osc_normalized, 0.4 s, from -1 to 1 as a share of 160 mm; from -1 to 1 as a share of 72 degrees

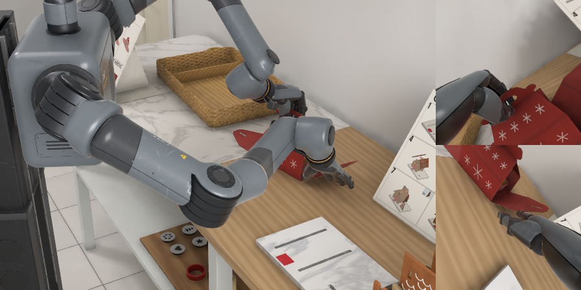R 587 -8 38, -13 -16 -98, 62 76 -21, 48, tips 71 87 86, 34 146 93, 6 156 97, -22 147 93. L 571 237 126, 26 17 -95, -79 -53 -31, 0, tips 17 -40 122, 24 -54 124, 6 -54 123, -13 -56 119. Base. Camera 294 -1276 902, 4 87 -48, 100 -5 -1

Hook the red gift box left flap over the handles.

[0.000, 0.000, 0.000, 0.000, 0.000, 0.000, 0.02, 0.000, 0.000, 0.000, 0.000, 0.000, 0.000, 0.000, 0.000, 0.000, 0.000, 0.000, 0.000, 0.045, 0.027, 0.005, -0.038, 0.053, -0.002, 1.00, 0.000, 0.000, 0.000, 0.000, 0.000, 0.000, 0.000, 0.000, 0.000, 0.000, 0.000, 0.000, 0.000, 0.000, 0.000]
